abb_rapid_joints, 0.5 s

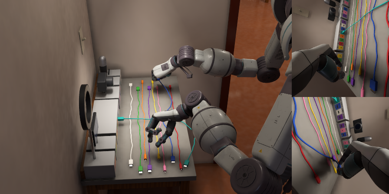R joints 10 22 -9 111 -3 -63 -23, 634 -340 71, 29 -58 -76, 89 46 -2, 4, tips 19 41 153, 24 74 155, 9 56 79. L joints 35 47 -64 124 -11 -81 32, 552 203 97, 33 55 -77, -90 44 -7, 8, tips 21 -38 153, 23 -78 155, 9 -54 93. Torso joints 564. Base. Camera 327 1274 1084, 19 -80 -57, -98 -21 -4
T_ROB_R: MoveAbsJ [9.9,22.2,-9.0,110.9,-3.0,-62.7,-23.1], vmax, fine, tool0;
T_ROB_R: g_MoveTo 3.6;
T_ROB_R: Set_thumb [18.6,40.9,152.6];
T_ROB_R: Set_index [23.9,73.9,154.5];
T_ROB_R: Set_middle [8.9,55.9,78.6];
T_ROB_L: MoveAbsJ [34.8,47.1,-63.6,123.7,-10.5,-81.2,31.7], vmax, fine, tool0;
T_ROB_L: g_MoveTo 7.8;
T_ROB_L: Set_thumb [21.3,-38.0,153.1];
T_ROB_L: Set_index [23.4,-77.8,154.7];
T_ROB_L: Set_middle [8.6,-54.4,93.2];
Set_torso [563.6];
Set_base [0.0,0.0,0.0];

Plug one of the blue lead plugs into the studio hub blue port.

T_ROB_R: MoveAbsJ [20.3,26.0,-16.0,108.9,17.8,-73.5,-35.5], vmax, fine, tool0;
T_ROB_R: g_MoveTo 0.0;
T_ROB_R: Set_thumb [20.6,53.9,148.6];
T_ROB_R: Set_index [25.9,60.9,150.5];
T_ROB_R: Set_middle [8.9,56.3,78.2];
T_ROB_L: MoveAbsJ [34.8,47.2,-63.6,123.7,-10.5,-81.1,31.7], vmax, fine, tool0;
T_ROB_L: Set_thumb [21.4,-38.5,153.3];
T_ROB_L: Set_index [23.4,-76.9,154.2];
T_ROB_L: Set_middle [8.6,-54.4,93.4];
Set_base [0.0,0.1,0.0];
